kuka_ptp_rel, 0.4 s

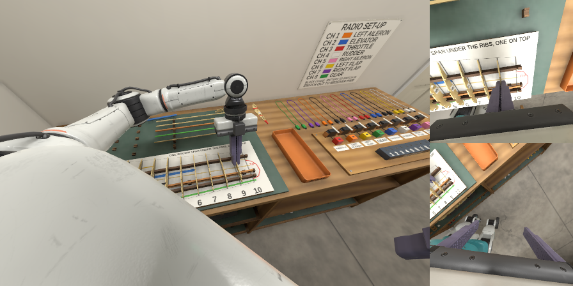R joints 131 60 -97 129 -56 98 -109, 297 -225 269, 0 0 -100, 0 -100 0, 128. L joints 65 40 -65 96 92 -97 99, 424 149 67, -24 -25 -94, 72 -69 1, 3. Torso joints 397. Base. Head 34 49. Camera 135 44 503, 55 37 -75, 56 -83 0

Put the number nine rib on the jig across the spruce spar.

L: PTP_REL {A1 -0.41, A2 -0.01, A3 -0.16, A4 -0.01, A5 -0.35, A6 0.39, A7 -0.15}
L: GRIP(0.0)
